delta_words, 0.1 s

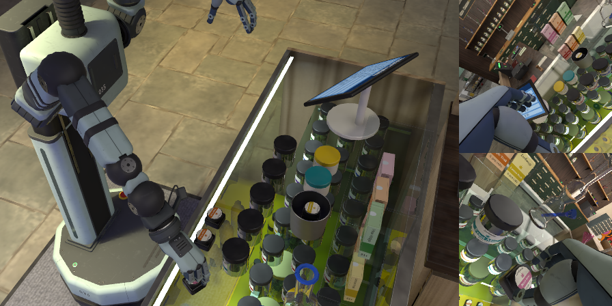R -78 925 543, 4 100 -3, 73 -5 -68, 29, tips 13 11 105, 13 69 106, 5 36 62, -8 34 55. L -2 627 1022, 0 100 0, -93 0 38, 81, tips 13 10 103, 18 -89 104, 3 -89 105, -11 -90 102. Camera 975, 0 72 69, 100 0 0

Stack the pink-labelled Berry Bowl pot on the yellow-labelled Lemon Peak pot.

R down 12 away 1 tipaway 0 close 2t500502500i500498500m500500501r500500501 L right 0 tipaway 0
